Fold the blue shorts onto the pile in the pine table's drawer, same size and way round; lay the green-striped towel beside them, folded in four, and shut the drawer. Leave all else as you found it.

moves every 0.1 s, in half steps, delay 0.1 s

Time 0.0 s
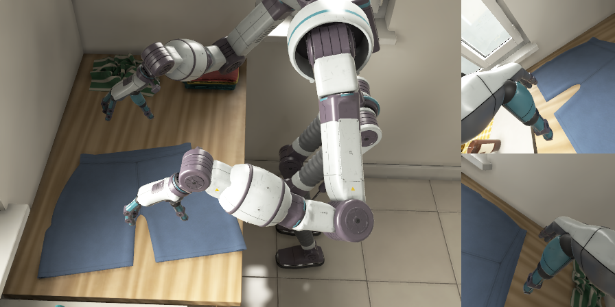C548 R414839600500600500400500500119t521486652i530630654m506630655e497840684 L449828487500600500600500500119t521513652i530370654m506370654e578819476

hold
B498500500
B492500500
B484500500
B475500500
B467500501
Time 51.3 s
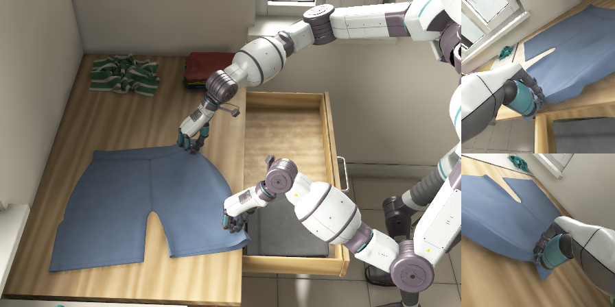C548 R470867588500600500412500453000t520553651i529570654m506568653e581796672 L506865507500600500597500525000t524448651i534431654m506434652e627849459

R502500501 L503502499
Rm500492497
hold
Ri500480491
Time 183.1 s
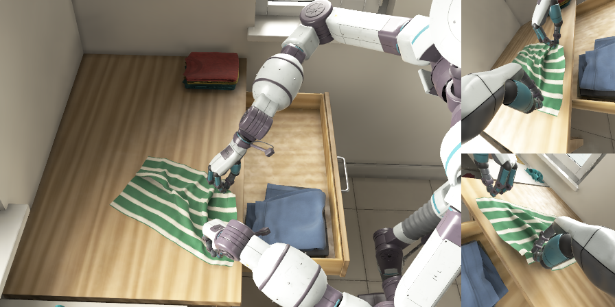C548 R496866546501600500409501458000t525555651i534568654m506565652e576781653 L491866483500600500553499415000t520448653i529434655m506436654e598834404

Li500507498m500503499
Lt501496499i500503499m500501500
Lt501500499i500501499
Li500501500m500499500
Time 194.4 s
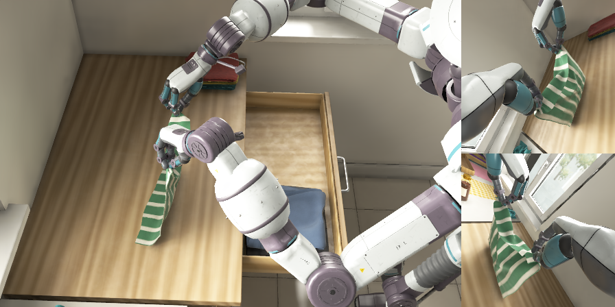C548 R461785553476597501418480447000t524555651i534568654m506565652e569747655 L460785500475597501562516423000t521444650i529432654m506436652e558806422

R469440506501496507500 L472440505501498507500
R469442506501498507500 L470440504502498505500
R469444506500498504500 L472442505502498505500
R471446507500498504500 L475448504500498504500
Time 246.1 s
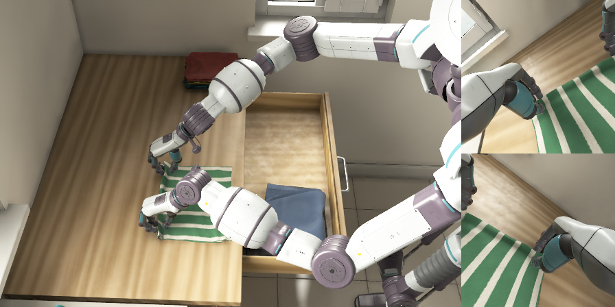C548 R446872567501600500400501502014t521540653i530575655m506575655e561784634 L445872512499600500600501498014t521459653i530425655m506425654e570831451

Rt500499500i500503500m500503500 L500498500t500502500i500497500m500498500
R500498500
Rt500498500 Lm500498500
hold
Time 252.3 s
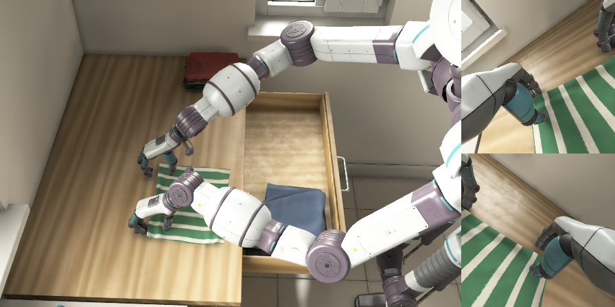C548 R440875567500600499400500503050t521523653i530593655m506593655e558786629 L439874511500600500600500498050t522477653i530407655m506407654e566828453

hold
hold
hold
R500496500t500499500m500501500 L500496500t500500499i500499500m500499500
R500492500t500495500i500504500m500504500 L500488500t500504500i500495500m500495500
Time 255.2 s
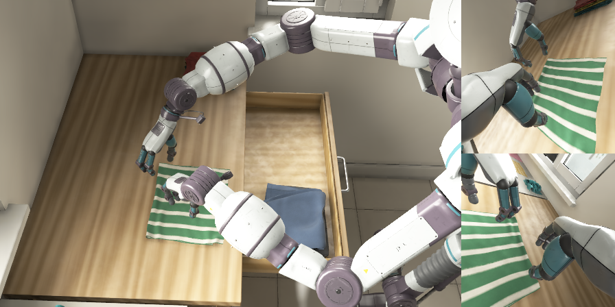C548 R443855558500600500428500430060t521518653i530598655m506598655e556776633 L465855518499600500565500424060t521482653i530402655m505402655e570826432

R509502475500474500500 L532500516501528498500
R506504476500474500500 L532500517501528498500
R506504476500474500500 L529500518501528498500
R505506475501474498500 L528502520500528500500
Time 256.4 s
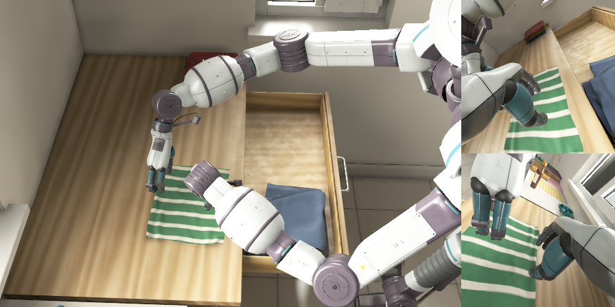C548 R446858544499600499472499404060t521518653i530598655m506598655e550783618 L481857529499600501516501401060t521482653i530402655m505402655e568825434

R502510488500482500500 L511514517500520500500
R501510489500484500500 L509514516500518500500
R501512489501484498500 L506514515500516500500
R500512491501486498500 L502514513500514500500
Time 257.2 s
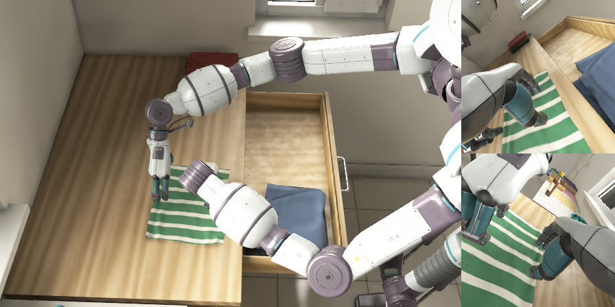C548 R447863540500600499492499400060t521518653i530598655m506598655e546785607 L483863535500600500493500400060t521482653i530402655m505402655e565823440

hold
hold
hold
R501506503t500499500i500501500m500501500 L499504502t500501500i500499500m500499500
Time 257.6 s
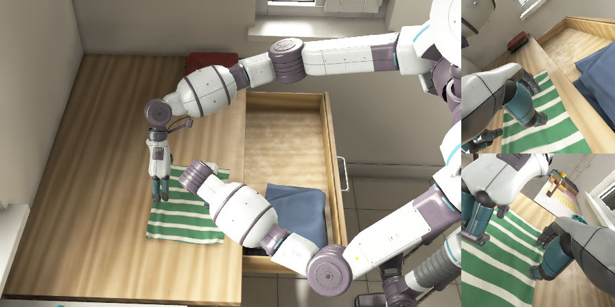C548 R447863540500600499493499400060t521518653i530598655m506598655e546785606 L483863535500600501493501400060t521482653i530402655m505402655e565823440

R503512504 L501512503
R504520505500502500500 L501518503
R504522505 L502522501500502500500
R504526505 L500522500
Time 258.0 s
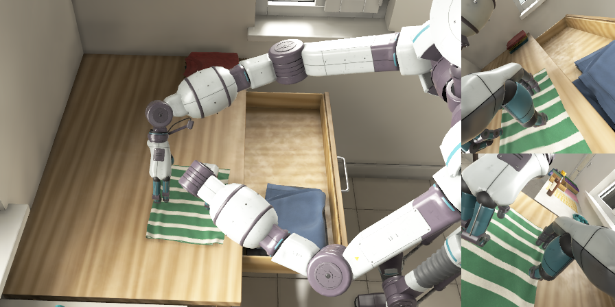C548 R448865541500600499493499400061t521517653i530599655m506599655e546786606 L483865535500600501493501400062t521483653i530401655m505401655e565824441

R504526505 L502526501
R503528504 L501526503
R503528504502502501500 L501526503
R502528501 L499524502500502500500
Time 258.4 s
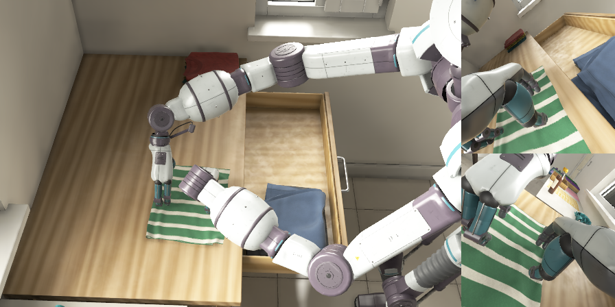C548 R448871542500600499492499400061t521517653i530599655m506599655e547789606 L484870535500600501492501400062t521483653i530401655m505401655e566825442

R502524501 L500522500
R500520500 L500518500
R500516500 L500514500
L500508500
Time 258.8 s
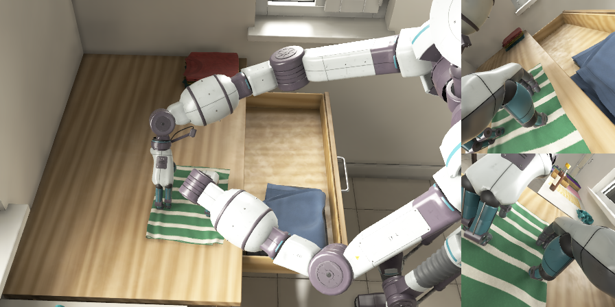C548 R448875542500600500492500400061t521517653i530599655m506599655e548791604 L484875535500600501491501400062t521483653i530401655m505401654e567826443

R500508500
Rt501499500
hold
Ri500501499 Li500499499
Rt501501500i500499500 Lt500499500i500501499
Rt501509500i500494500m500497500 L499506502t501491500i500506500m500503500
Rt502519498i500488499m500494499 Lt501481498i499512499m500506499
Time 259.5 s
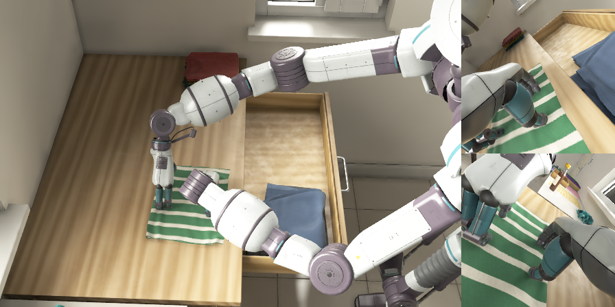C548 R449875542500600500492500400062t521517653i530598654m506599654e548791603 L484875535500600501491501400062t521483653i530401654m505401654e567826443

R498508499498500499500t502530494i500480497m500490498 Lt502470494i499518497m501510498
R499508497t503531492i500479495m500488497 L499506502t503469493i500520496m501512498
Rt501518495i500485497m500490498 Lt502482496m500510499
Rt500503501i500495500m500494501 L499502502t500496500i500505500m500507500
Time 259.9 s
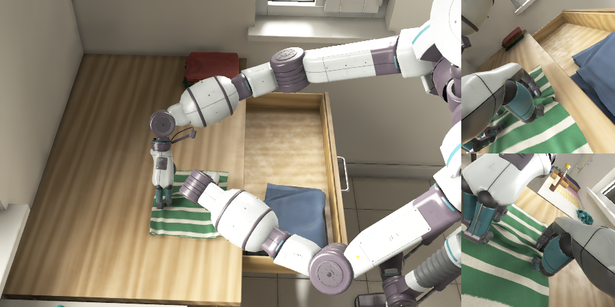C548 R449876541500600499492499400018t523545648i530580652m506588652e548792603 L484875536500600501491501400019t523455648i529420652m506411652e567826443

R500500500t499493504i500501502 Lt499505502i500500501m500504501
Rt499492503i500503501m500499501 L501502503t499506502i500499501m500501501
R498504499t499489503i500506502m500502501 Lt499510503i500495501m500498501
R499504497t499487503i500508502 L499504502t499513503i500492502m500497501
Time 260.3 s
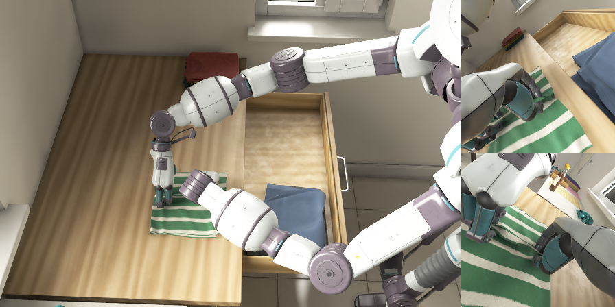C548 R449876541500600499492499400014t523545650i530576652m506582653e548792603 L484875536500600501491501400013t522454649i530423652m506418653e567826444

Rt499487503i500508502m500503502 L499504502503500499500t499513503i500492502m500496502
Rt499491502i500504501m500500501 Lt499510503i500497502m500499502
R498506499t499493502i500502501 L500506500t500508502i500499501
Rt500499501i500498501m500497500 Lt500502501i500502500m500502500
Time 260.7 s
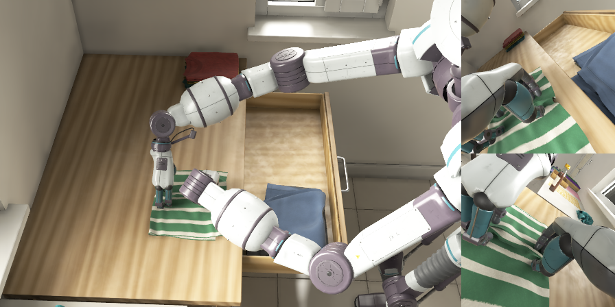C548 R449875540500600499492499400029t521535652i530584654m506585654e547792603 L484875537500600502491502400028t521464652i530415655m506415654e567826444

Rt500504500i500498500m500499500 L498508499t501497500i500504499
R497508501498500499500t501516496i500491497m500495498 L497508501t502486497i500510497m500505498
R498508499t502527492i500484495m500491497 Lt503475492i500516495m500509497
Rt503529490i500482494m501490497 L498508504t503472490i500517494m500510496
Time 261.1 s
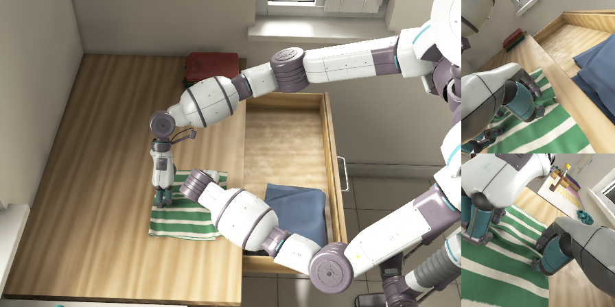C548 R448875540500600499492499400022t521538652i530580654m506582654e547791602 L484875537500600502491502400021t521461652i530421653m506418654e567826444

R499502497m501493498 L499504502i500513496m500507498
Rt502517493i499487496m500494499 Li500512496m500505499
R499502497499500502500t502518493 L502502501t502485494i499514496m500505499
Rt502519492i499486495m500494498e498496504 L501504503t502484494i499515495m500505499
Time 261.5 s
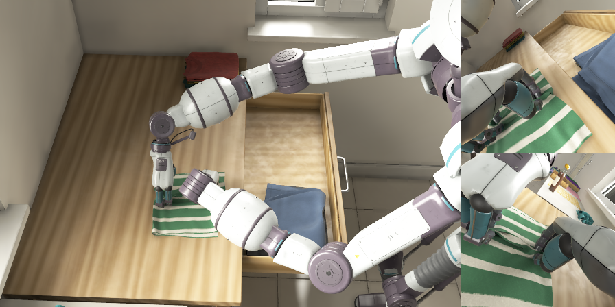C548 R448876540500600498492498400002t523552649i530573652m506574652e547792602 L484875538500600502491502400000t523447648i530427652m506426652e567827444

R498504499t502520492i500484495m500493498 Lt502483494m500506499
R498504499 Lt502482493i500516494m500506498
Rt503521491m501493498 L499504502t502482493i500517494m501506498
R499506497t503522491i499483494m501493498 L501506503t502481492i500518494m501507498
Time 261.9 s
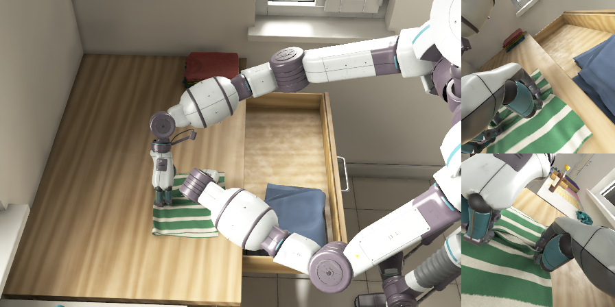C548 R448876539499600498492498400000t523551650i530572653m506572653e547791602 L484875538500600502491502400000t523446649i530427653m506428652e567827444

Rt502523490i499483493m501492497 L501506503
L501506503t502480491i499519493m500507497
R498506499t503524490i500482493 Lt502479491m500507497
hold
Li500519492m500507497
Rm500492497 Lt503478491
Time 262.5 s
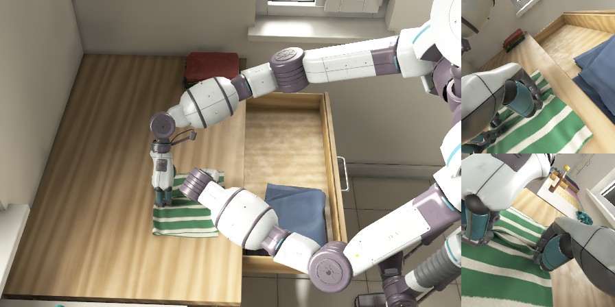C548 R448875539499600498492498400000t523551651i529572654m506572653e547791602 L484875538500600502491502400000t523447650i529428654m506430653e567827445

hold
Lm501508497
Rt503525489 Li500520492
Lt502478490
L500506500
R499500502i500481492 L500502500t502477490
R499494502 L501496498
R499486502m500491496 L501488498
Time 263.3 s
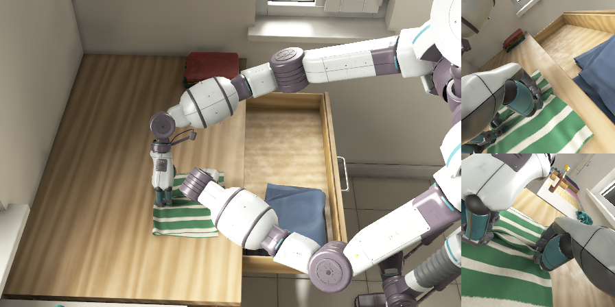C548 R448875539500600498492498400000t523551651i530572654m506571653e547791603 L484875538500600502491502400000t523447650i531428654m506430653e567827445

R500480500498500499500 L499482497502500501500i498521492e494492490
R499476502 L498476499m500508497
R502476501 L501476498
R502474501 L502474501t502476489i499521491m500508496
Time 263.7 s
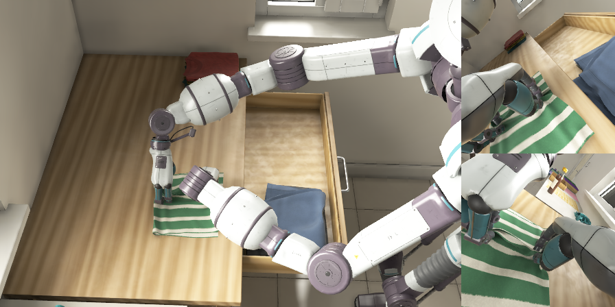C548 R448872539500600497492497400000t523552651i531572654m505571653e547790604 L484871538500600503491502400000t523447651i530428655m506431653e566825443

R502474501 L501474498
R501474503 L498474499
R499474502 L501476498
R499476502 L501478498m501507497
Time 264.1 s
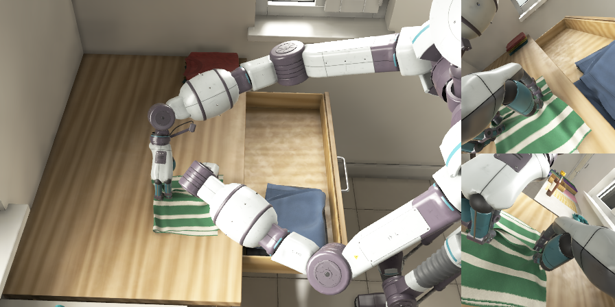C548 R449866539500600497492497400000t523552651i531572654m505571653e547788607 L484866538499600503491503400000t524447651i531429655m506432653e565824442

R500478500 L501480498
R502482501e499486511 L498482499
R499486502 L498486499
R499492502 L500492500
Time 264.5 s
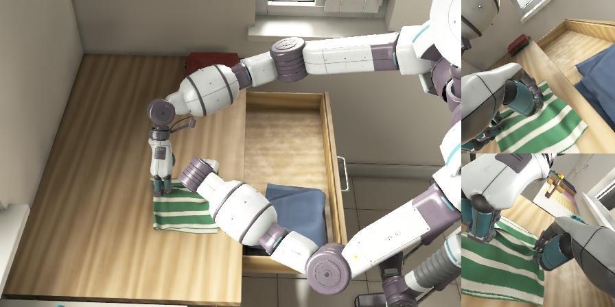C548 R449862539500600497492497400000t523552651i531572654m505571653e547786609 L484862537500600503491503400000t524447651i531429655m506432653e564823441

hold
L500500500
hold
hold
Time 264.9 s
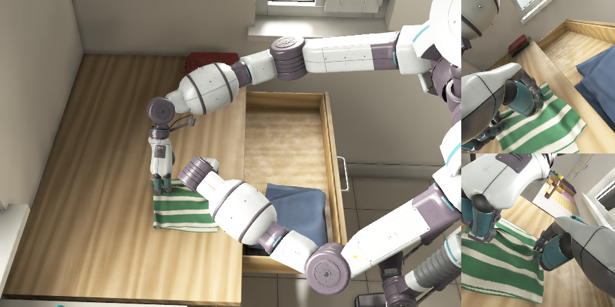C548 R448861540500600497492497400000t523552651i531572654m505571653e547785610 L484861537500600503491503400000t524447651i531429655m506432653e564823441

R500500500
hold
R500498500
R500494500 L500494500
R500488500 L500488500
R500482500 L500480500
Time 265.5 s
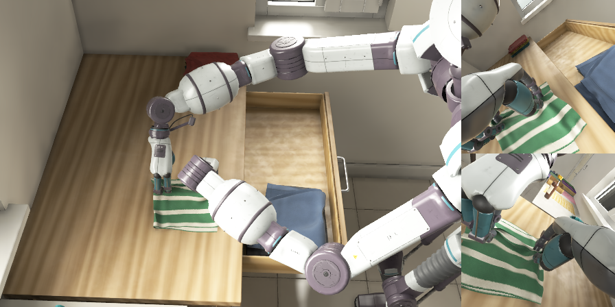C548 R448860540500600497492497400000t523552651i531572654m505571653e547785610 L484860537500600503491503400000t524447651i531429655m506432653e564823441

R500478500 L503480499
R500476500 L501478498
R500476500 L500476500
R500476500 L500474500
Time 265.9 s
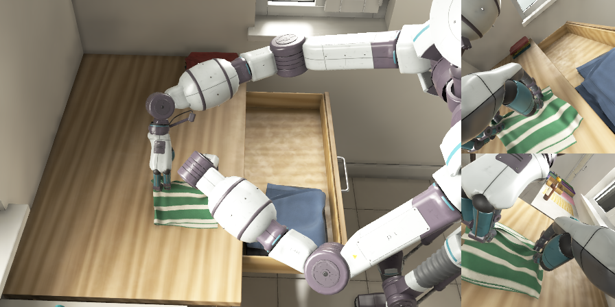C548 R448855540500600497492497400000t523552651i531572654m505571653e547783611 L484855537500600503491503400000t524447651i531429655m506432653e563822441

R500476500 L502476501
R500476500 L500478500
R500478500 L500478500
R500482500 L500480500
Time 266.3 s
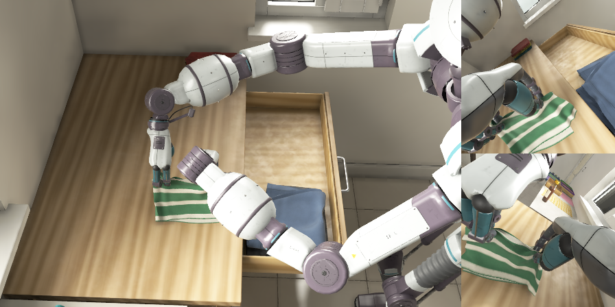C548 R448851540500600497492497400000t523552651i531572654m505571653e547781613 L484851537500600503491503400000t524447651i531429655m506432653e562820440

R500486500 L500486500
hold
L500498500
hold
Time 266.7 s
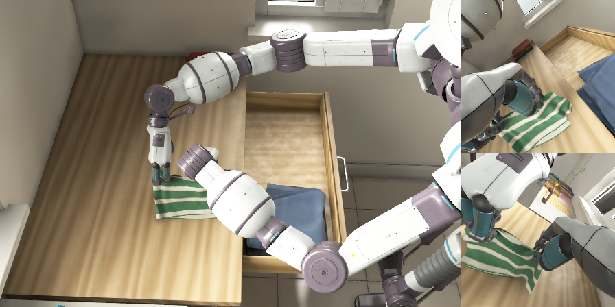C548 R448848540500600497492497400000t523552651i531572654m505571653e547780614 L484848537500600503491503400000t524447651i531429655m506432653e561819440

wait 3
R500488500 L502490501
R502476501e499482511 L502478501
R504466502 L504468502
R507466504 L505466503
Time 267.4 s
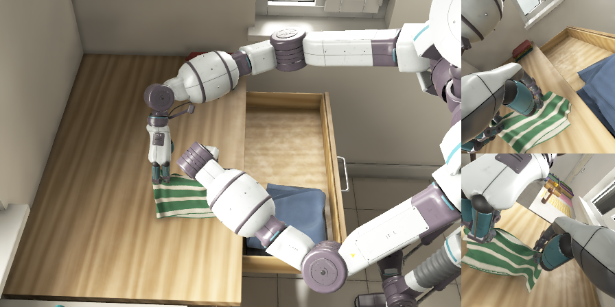C548 R448846540500600497492497400000t523552651i531572654m505571653e547778614 L484846538500600503491503400000t524447651i531429655m506432653e560819440

R510464503 L511464506
R512460507 L512460507
R518460510 L519460511
R525462514 L525460514
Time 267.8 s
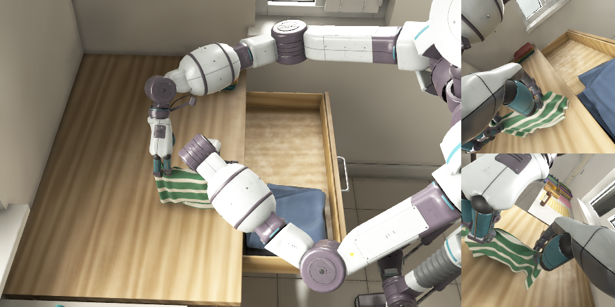C548 R450839541500600497492497400000t523552651i531572654m505571653e548775618 L486839538499600503491503400000t524447651i531429655m506432653e559817440

R530464516 L532462517501500498500
R535466519e521482546 L535464519
R540470522500498500500e525482550 L540470522
R544472524e529484550 L545474527
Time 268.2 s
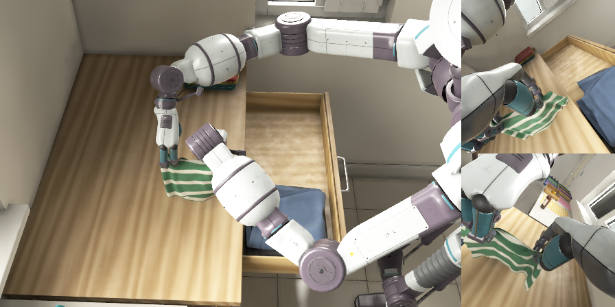C548 R456831544500600498492497400000t523552651i531572654m505571653e551772627 L491831542500600503492503400000t524447651i531429655m506432653e559816440

R550476525 L549478527498498499500
R551478528 L551480528
R554484530 L554484530
R556488531 L556488531501500498500
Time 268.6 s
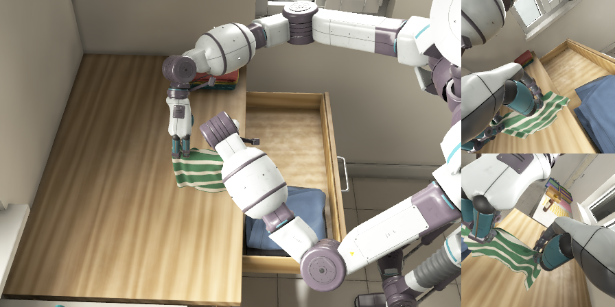C548 R465826549499600498492498400000t523552651i531572654m505571653e558770637 L501826547500600502493502400000t524447651i531429655m506432653e560817441

R558492532 L558490532
R558494532e543492551 L558494532
R560496533e543488551 L559496535
R560496533 L560496536
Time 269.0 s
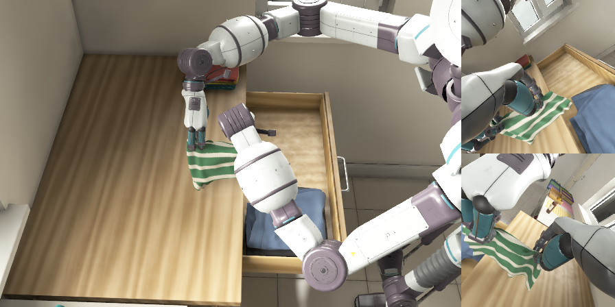C548 R477824555499600498492498400000t523552651i531572654m505571653e566769648 L512824553500600503493503400000t524447651i531429655m506432653e562820442

R561502534499498497500 L563500535
R561502534 L561502534
R560504533 L560506533
R560506533 L561506534
